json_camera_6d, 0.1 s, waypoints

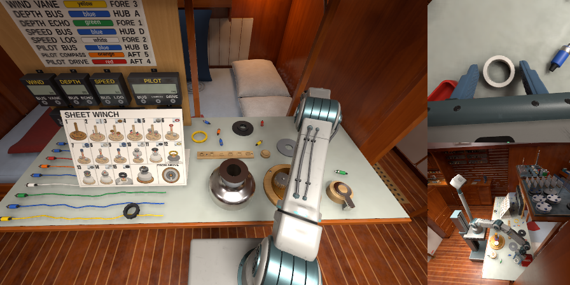R 515 -5 864, 41 84 34, -69 53 -48, 60. Base. Head -1 47. Camera 647, 0 -68 -73
{"arm": {"position": [0.515, -0.005, 0.864], "rotation": [0.589, 0.035, -0.808, -0.694, 0.535, -0.482], "gripper": 0.060}, "base": [0.000, 0.000, 0.000], "head": [-0.014, 0.823]}

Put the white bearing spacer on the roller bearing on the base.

{"arm": {"position": [0.515, -0.005, 0.864], "rotation": [0.585, 0.041, -0.810, -0.702, 0.525, -0.481], "gripper": 0.005}, "base": [0.000, 0.000, -0.001], "head": [-0.014, 0.823]}
